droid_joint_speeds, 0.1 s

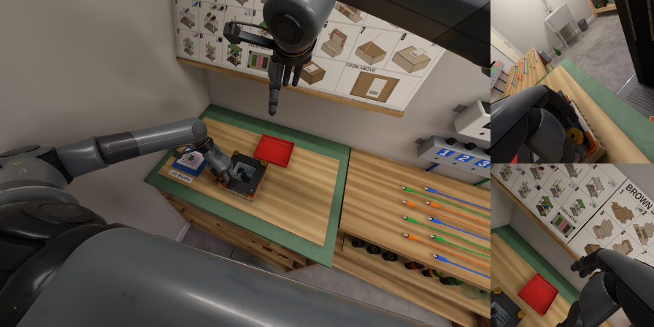R joints 96 44 -62 101 -111 94 -105, 503 50 454, 0 0 -100, 100 0 0, 96, tips 17 -13 122, 29 106 123, 6 107 125, -18 107 121. L joints 25 67 -45 111 100 -64 -72, 428 207 106, 0 1 -100, 25 97 0, 35, tips 17 -21 123, 26 -72 124, 6 -73 124, -13 -40 67. Torso joints 771. Base. Head 16 56. Camera 118 20 714, 54 15 -83, 28 -96 0

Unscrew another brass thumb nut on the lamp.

[0.00, 0.00, 0.00, 0.01, 0.00, 0.00, 0.01, 0.00, 0.000, 0.000, 0.000, 0.000, 0.000, 0.000, 0.000, 0.000, 0.000, 0.000, 0.000, 0.000, 0.59, -0.52, -0.36, -0.55, -0.03, -1.27, -1.51, 0.64, 0.000, 0.000, 0.000, 0.000, 0.000, 0.000, 0.000, 0.000, 0.000, 0.000, 0.000, 0.000, 0.000, 0.000, 0.000, 0.00, 0.00, 0.00]
